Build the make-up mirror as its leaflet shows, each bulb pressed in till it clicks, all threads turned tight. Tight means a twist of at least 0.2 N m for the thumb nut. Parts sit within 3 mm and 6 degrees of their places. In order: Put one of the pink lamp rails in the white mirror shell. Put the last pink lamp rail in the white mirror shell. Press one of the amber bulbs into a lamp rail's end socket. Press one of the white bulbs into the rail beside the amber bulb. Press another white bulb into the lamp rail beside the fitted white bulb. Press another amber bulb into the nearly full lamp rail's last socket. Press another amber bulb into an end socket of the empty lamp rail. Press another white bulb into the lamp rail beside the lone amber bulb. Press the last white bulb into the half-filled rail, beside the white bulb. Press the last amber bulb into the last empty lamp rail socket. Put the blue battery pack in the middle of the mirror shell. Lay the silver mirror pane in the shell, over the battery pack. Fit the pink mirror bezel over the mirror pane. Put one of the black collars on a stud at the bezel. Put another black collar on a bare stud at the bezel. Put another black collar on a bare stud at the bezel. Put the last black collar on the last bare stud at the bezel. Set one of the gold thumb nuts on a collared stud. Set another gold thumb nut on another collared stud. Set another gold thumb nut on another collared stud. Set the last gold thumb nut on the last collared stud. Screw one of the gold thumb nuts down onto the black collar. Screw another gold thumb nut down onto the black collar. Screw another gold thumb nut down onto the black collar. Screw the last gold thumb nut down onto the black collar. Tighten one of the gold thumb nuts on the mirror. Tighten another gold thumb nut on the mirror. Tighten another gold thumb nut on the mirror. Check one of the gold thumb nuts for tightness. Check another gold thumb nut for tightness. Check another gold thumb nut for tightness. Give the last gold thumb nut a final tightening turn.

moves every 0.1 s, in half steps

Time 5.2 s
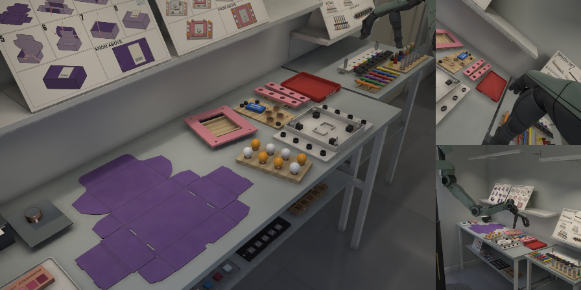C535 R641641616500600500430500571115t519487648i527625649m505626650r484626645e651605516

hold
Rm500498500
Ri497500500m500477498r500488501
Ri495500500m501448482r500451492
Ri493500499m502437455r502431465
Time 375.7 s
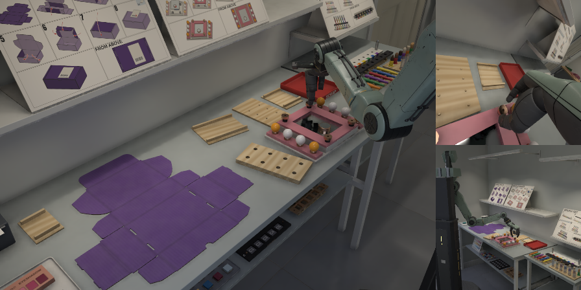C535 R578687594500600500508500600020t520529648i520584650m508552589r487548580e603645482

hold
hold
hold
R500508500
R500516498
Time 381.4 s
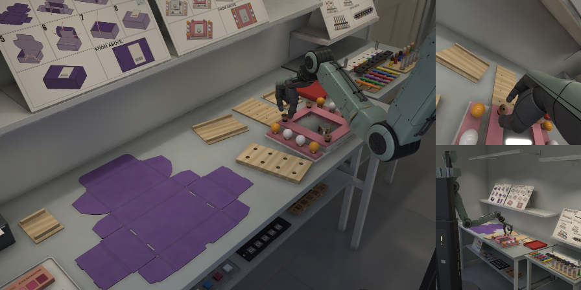C535 R553687570500600500458500591020t520529648i520584650m508552589r487548580e603650468

hold
hold
R500504500
R500510500
R501512496
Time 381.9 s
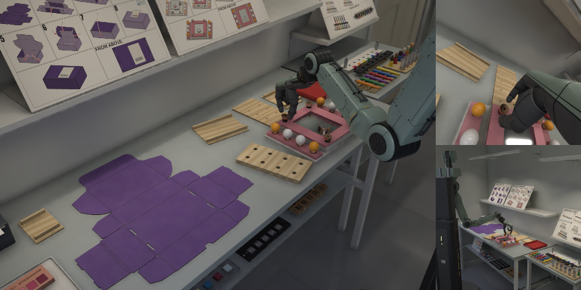C535 R553688570500600500458500591020t520529648i520584650m508552589r487548580e603650468

R501510494
R504506491
R509502487
R514500492
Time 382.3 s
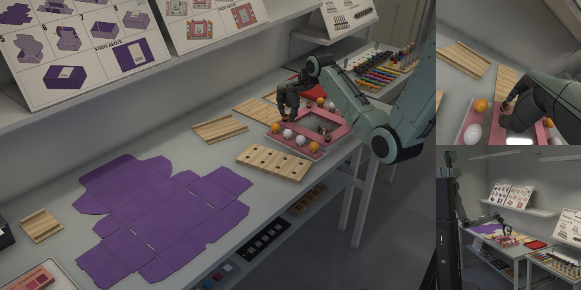C535 R554689568499600500458500591022t520529648i520587651m508552589r487548580e604651466

R521500498
R523502494i501495499
R523502488
R518502481i501494499
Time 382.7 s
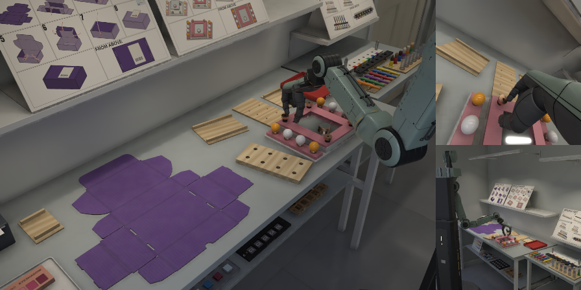C535 R558690567499600500458499591022t520529648i519587650m508552589r487548580e606651464

R512500478i501493499
R505500474i501492498
R495502471i501491498
R485502473i501493499
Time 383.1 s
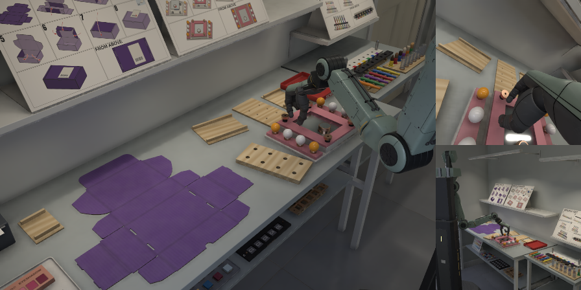C535 R560689562500600501459499591019t520529648i520580649m508552589r487548580e608652459

R478502477
R474502489i500500501
R474500497i499503501
R477498506i499504501
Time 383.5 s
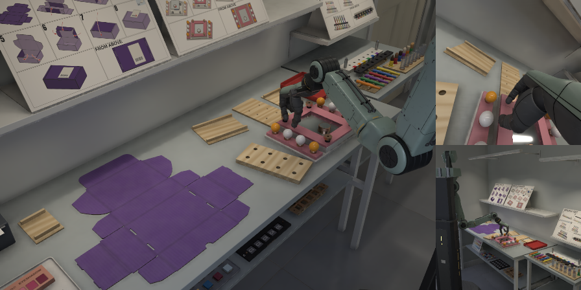C535 R554690560500600500458500591017t520529648i521578649m508552589r487548580e607652458

R479500512i499506501
R482500519i499508501
R487500524i499510501
R497500528i498511501
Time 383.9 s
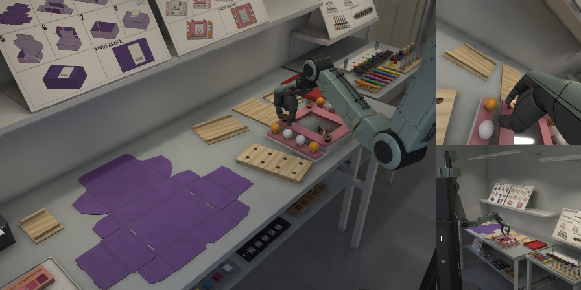C535 R551690563500600500457500590018t520529648i521579649m508552589r487548580e605651462

R507500528i498511501
R515498525i498509501
R521500518
R522500510i500498500
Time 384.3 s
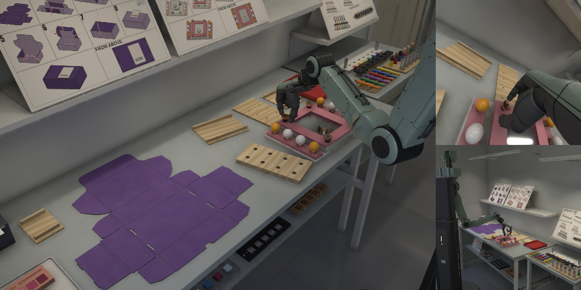C535 R554690568500600500458500591023t520529648i519590650m508552589r487548580e604651465

R522500504i500495500
R521500496i501494499
R520500490i501494499
R518500483
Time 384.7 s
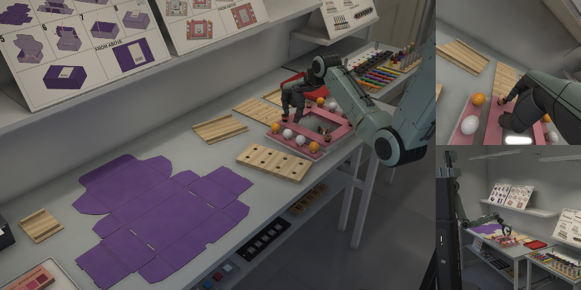C535 R558690567499600500458500591022t520529648i520588650m508552589r487548580e606651464

R513500476i501493499
R505502473i501492499
R497502471i501491499
R487502475
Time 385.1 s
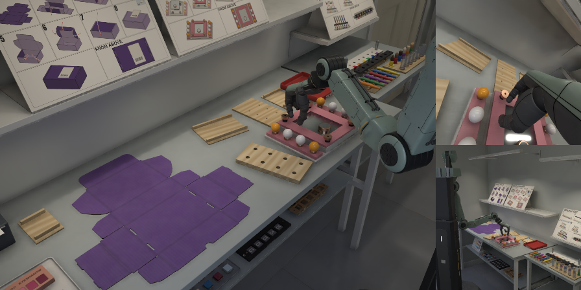C535 R560689562500600501459499591019t520529648i520581649m508552589r487548580e608652459

R478504479i501495500
R472504486
R473502495i500502501
R475498505i499504500
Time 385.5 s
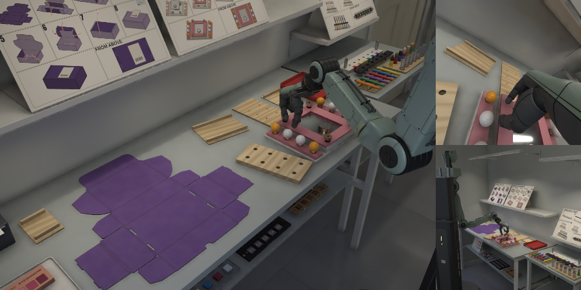C535 R554690560500600500458500591017t520529648i521578650m508552589r487548580e607652458

R479498512i499505500
R484498519i499507501
R487498524i498510502
R497498528i498511502
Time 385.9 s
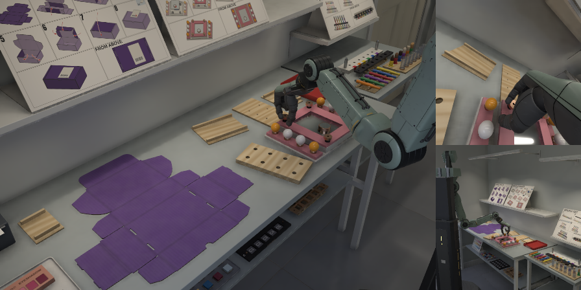C535 R550690563500600500457500590017t520529648i521578649m508552589r487548580e605651462

R507500528i497511501
R516502523i497510501
R521502518
R522500510i499501500
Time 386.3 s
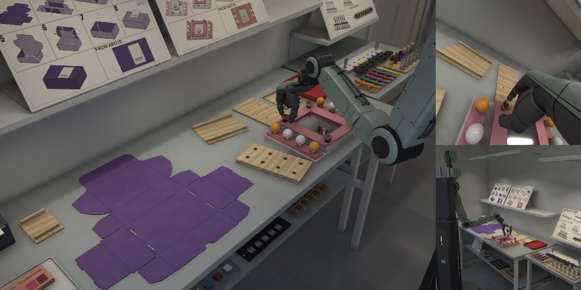C535 R554690568500600500458500591023t520529648i519590651m508552589r487548580e604651465

R522498502i500497500
R523500496i501495499
R520500490i501494499
R518502483i501494499
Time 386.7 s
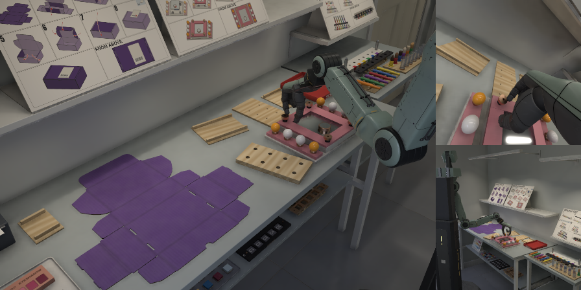C535 R558690567499600500458500591022t520529648i519588650m508552589r487548580e606651464

R512502478i501493499
R505502474i501492499
R495502473i501491499
R485502475
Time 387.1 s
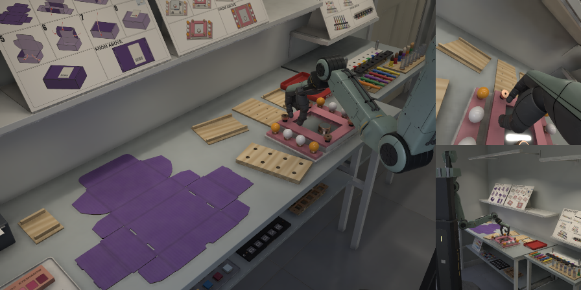C535 R560690562500600501459499591019t520529648i520581649m508552589r487548580e608652459

R478502477
R472502486
R472500497i500503501
R475498505i500504501
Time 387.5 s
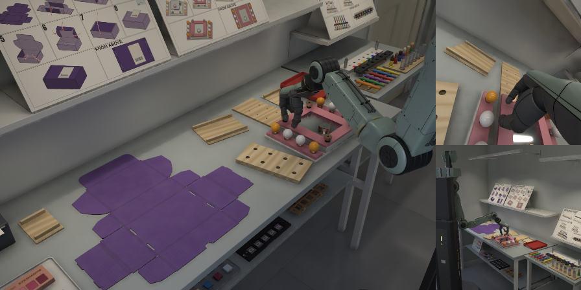C535 R554690560500600500458500591017t520529648i521578649m508552589r487548580e607652458

R479498512i499505501
R484498519i499507501
R489498524i498509501
R497500528i498510501
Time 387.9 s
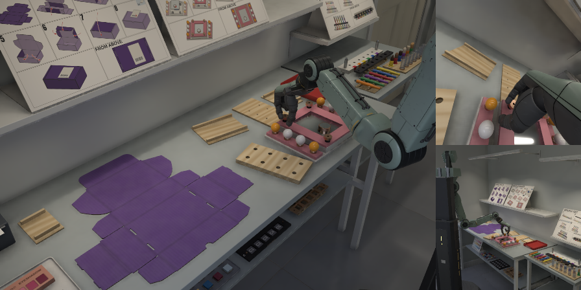C535 R551690563500600500457500590017t520529648i521578649m508552589r487548580e605651462

R507500528i498511501
R515500525i498509501
R519502520i498505501
R509496516i499501500
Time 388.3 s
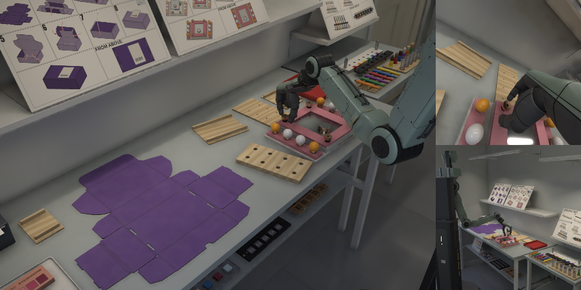C535 R553690568500600500458500591023t520529648i519590651m508552589r487548580e604651466

R497488514i500496500
R496486511i501494499
R497488507
hold
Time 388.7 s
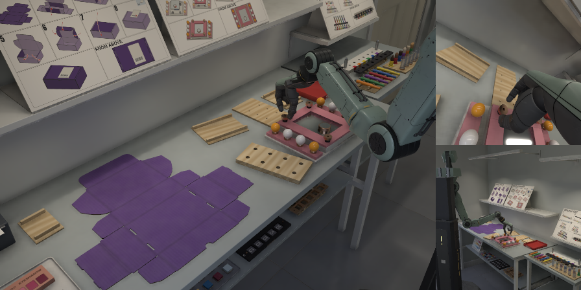C535 R552687570500600500458500591021t520529648i520584650m508552589r487548580e603650468

R500496500
hold
hold
hold
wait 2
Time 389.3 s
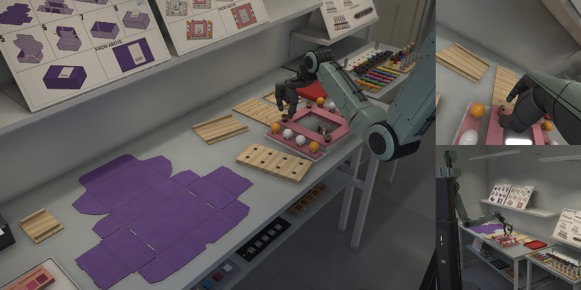C535 R552687570500600500458500591020t520529648i520584650m508552589r487548580e603650468

R500506498
R500512498
R501514496
R503512494
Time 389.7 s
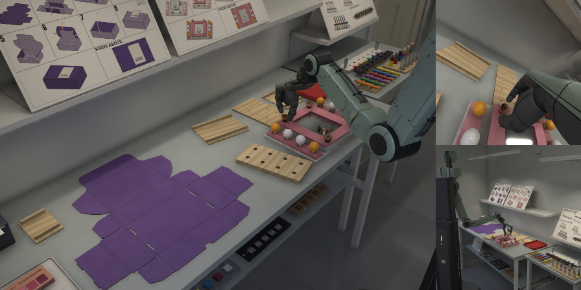C535 R553689570500600500458500591020t520529648i520584650m508552589r487548580e604650468

R504508491
R506502489
R514500492
R521500498i500498500
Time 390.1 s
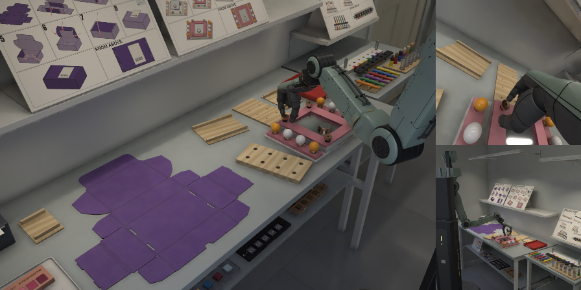C535 R555690568500600500458500591022t520529648i520587650m508552589r487548580e605651465

R523500494i500496500
R523500488i500495500
R518502481i501494499
R512502478i501492499
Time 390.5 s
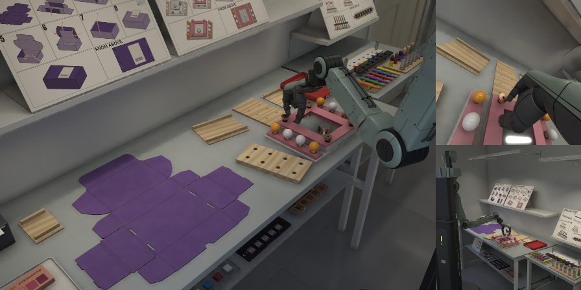C535 R559690566499600500458499591022t520529648i519588650m508552589r487548580e607651463

R505502474i501491499
R495502473i501491499
R487500475
R478500479
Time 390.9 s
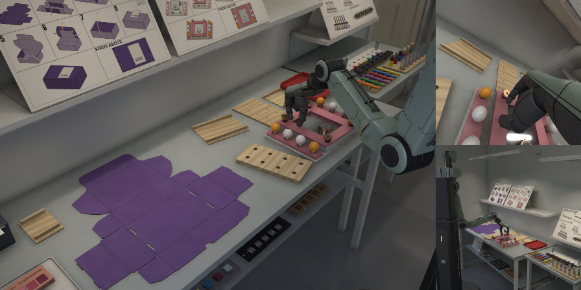C535 R559690561500600500458500591018t520529648i520579649m508552589r487548580e608652459

R472500486i500501500
R472500497i500503500
R477500506i500504500
R479500512i499505501
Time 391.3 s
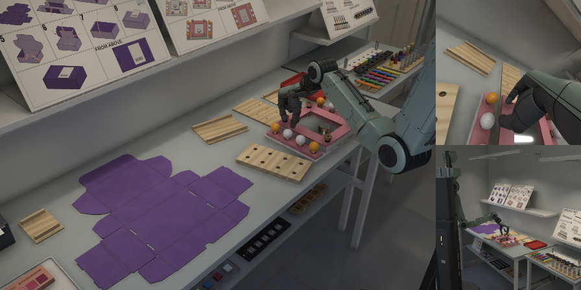C535 R553690560500600500458500591017t520529648i521577648m508552589r487548580e607652459

R482498519i499507501
R489498524i498509502
R499500528i498510502
R507500528i498510502
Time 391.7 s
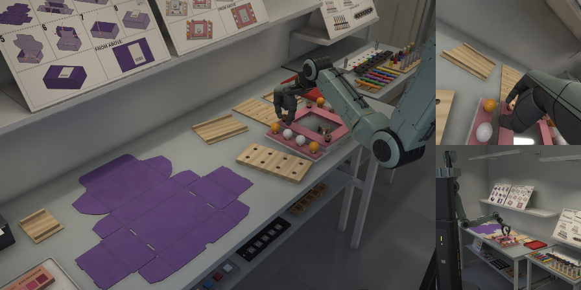C535 R550690565500600500457500590019t520529648i521582650m508552589r487548580e604651463

R516500523i498509501
R521502518i498504500
R522500510i499500500
R522500504i500497499
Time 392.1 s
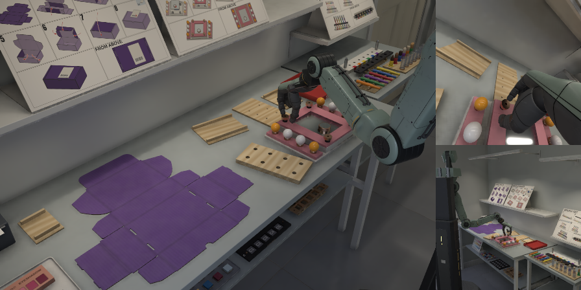C535 R555690568500600500458500591023t520529648i519589651m508552589r487548580e605651465

R521500496i501495499
R520500490i501495499
R518500483i501494499
R512502478i501493499
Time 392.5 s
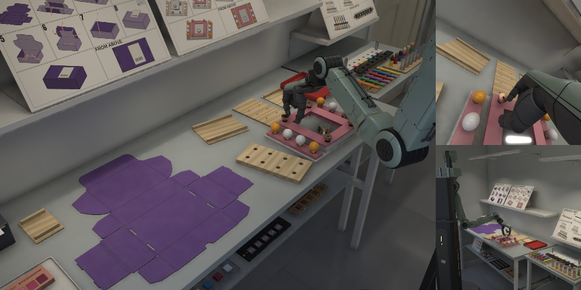C535 R559690566499600500458499591022t520529648i519588650m508552589r487548580e607651463

R505502474i501492499
R497502471i501491499
R485502473
R476502477
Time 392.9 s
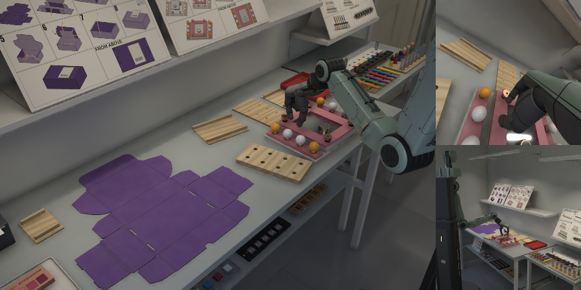C535 R559690561500600500458500591018t520529648i520579649m508552589r487548580e608652458

R470500486i500500501
R474500497i500503501
R477500506i500504500
R479500512i499505500
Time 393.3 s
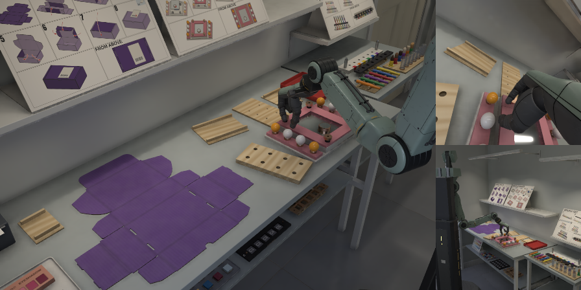C535 R553690560500600500458500591017t520529648i521577649m508552589r487548580e607652459

R482498519i499507501
R487498524i498510502
R497498528i498511502
R507500528
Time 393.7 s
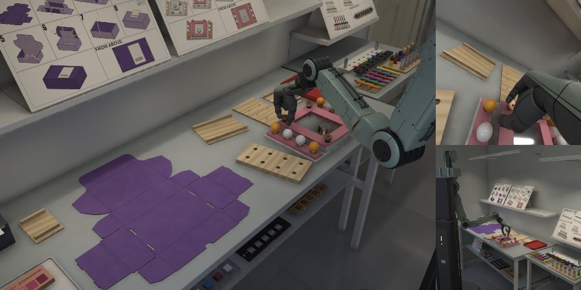C535 R551690565500600500457500590020t520529648i520583650m508552589r487548580e604651463

R515500525i498508501
R519500520i498503500
R509494516
R497488514i500496499
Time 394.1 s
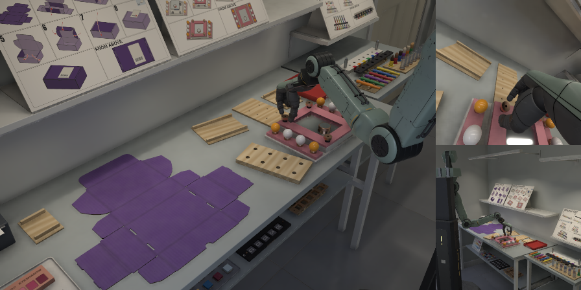C535 R553689569499600500458500591023t520529648i519588651m508552589r487548580e604650466

R494486509i501495499
R497488506
R499492504
R500494502
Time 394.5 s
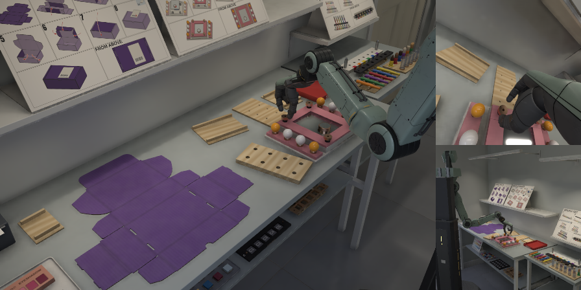C535 R552687570500600500458500591021t520529648i520584650m508552589r487548580e603650468

Ri500499500
hold
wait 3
R500508498
R500516498
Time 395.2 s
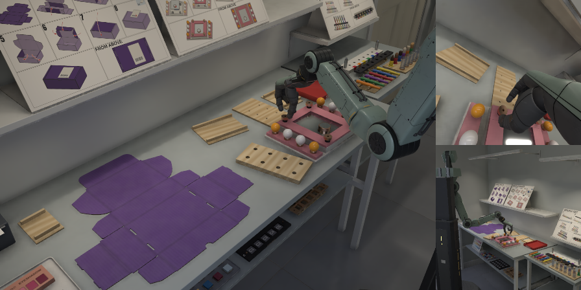C535 R552688570500600500458500591020t520529648i520584650m508552589r487548580e603650468

R501516496
R503512494
R504506491
R507502487
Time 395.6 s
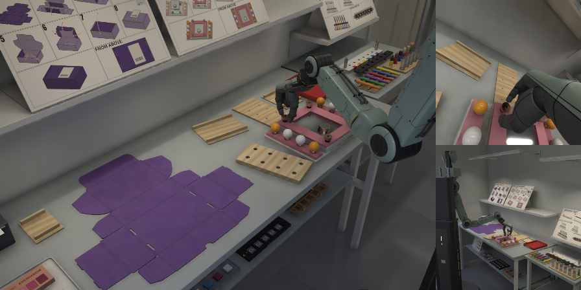C535 R553690569500600500458500591020t520529648i520584650m508552589r487548580e604650467

R514500492
R521500498
R525502497i500496500
R524502490
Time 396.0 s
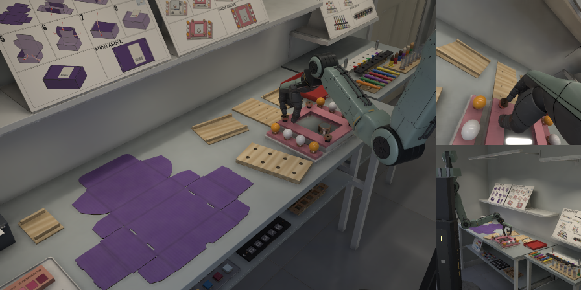C535 R556690568500600500458499591022t520529648i520587650m508552589r487548580e606651465

R520502481i500494499
R513500476
R505500473i501492499
R495502471
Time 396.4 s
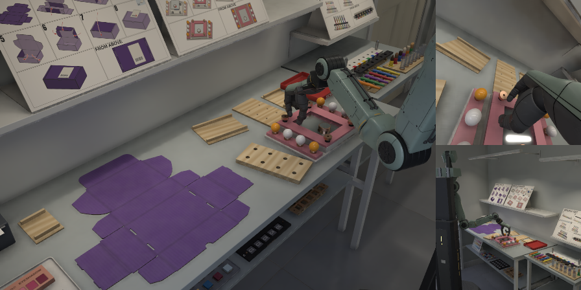C535 R560690564500600500458500591021t520529648i520585650m508552589r487548580e608652460

R485500475
R476500479
R470500486
R472500497i500501500
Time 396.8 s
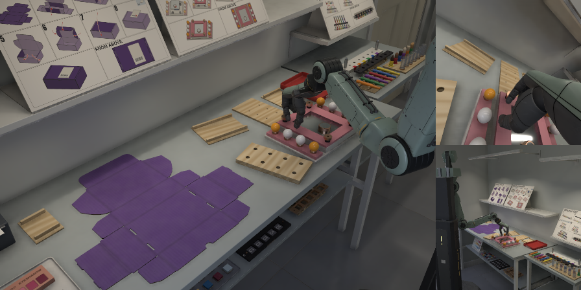C535 R556690560500600500458500591018t520529648i520579650m508552589r487548580e608653458

R475500505i500503500
R479498512i499504500
R484498519i499506501
R489500524i499507501
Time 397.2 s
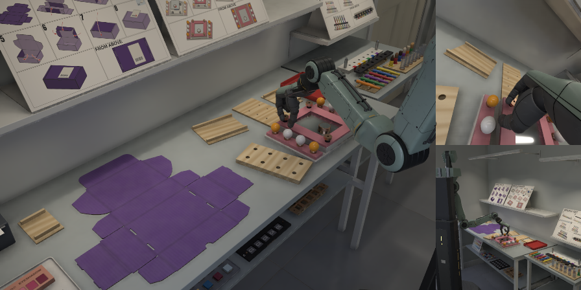C535 R551690561500600500458500591017t520529648i521578649m508552589r487548580e605652461

R497500528i498509502
R507500528i498509502
R516500523i498508501
R521502518
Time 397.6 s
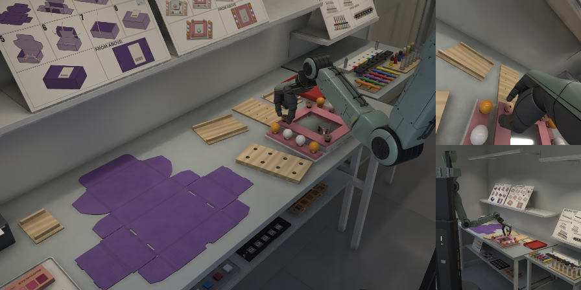C535 R552690567500600500457500590022t520529648i519587651m508552589r487548580e604651465

R522500510i499500500
R524500503i500497500
R523500496i501496499
R520500490i501495499
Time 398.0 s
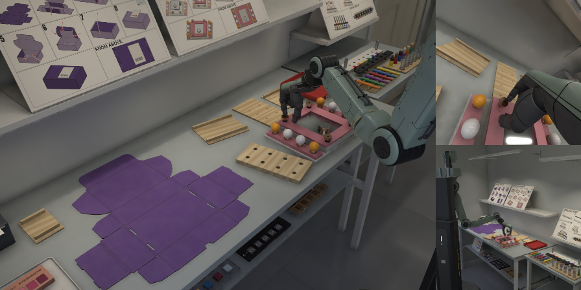C535 R557690568499600500458500591022t520529648i519587651m508552589r487548580e606651465

R518500483
R513502476i501494499
R505500473i501493499
R497502471
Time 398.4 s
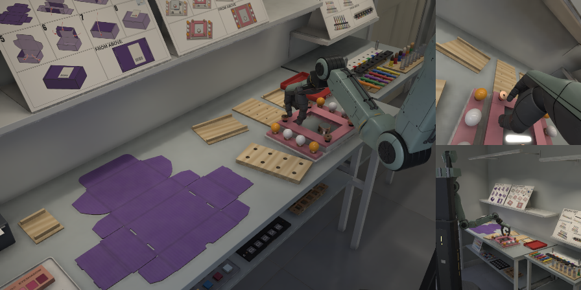C535 R560690564499600500458499591021t520529648i519586650m508552589r487548580e608652460

R487502473i501494499
R476502477
R467502483i500497500
R470500496i500500501
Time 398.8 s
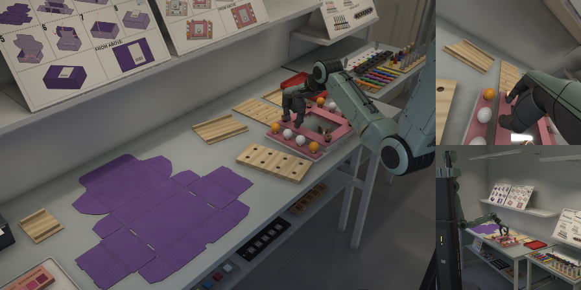C535 R556691560500600500458500591018t520529648i520580649m508552589r487548580e608653458

R475500505i500502501
R478498510i500504500
R483494505i499506500
R488488500
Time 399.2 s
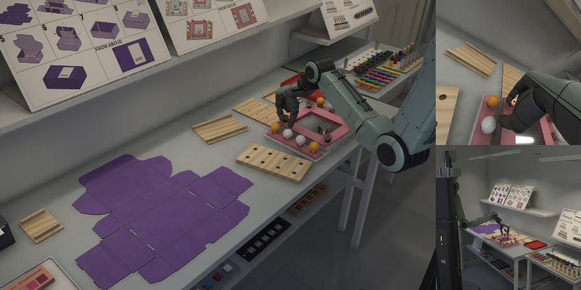C535 R551690561500600500458500591019t520529648i521582650m508552589r487548580e606652460

R492484498
R493484503i500500501
R495490503
Ri500499500
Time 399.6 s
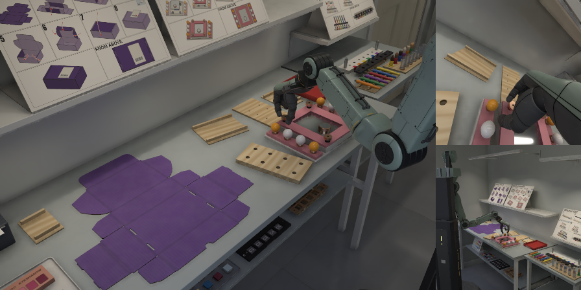C535 R550687561500600500458500591020t520529648i520584650m508552589r487548580e605652461

R500500500
hold
hold
Rt500496501i500506501m499500505
Rt499483503i502519503m499502523
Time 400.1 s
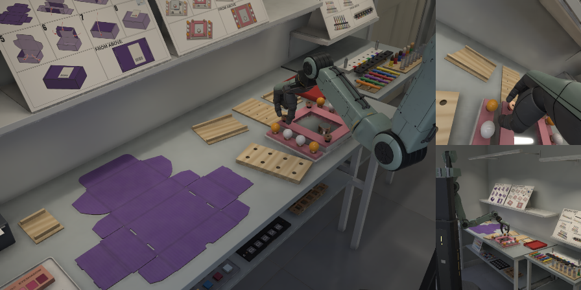C535 R550687561500600500458500591022t520528649i520585650m508552591r487548580e605652461

Rt500469501i505531501m498526549
Rt500467498i506528498m497565551
Rt501476496i507519497m501562532
Ri506511497m503539508
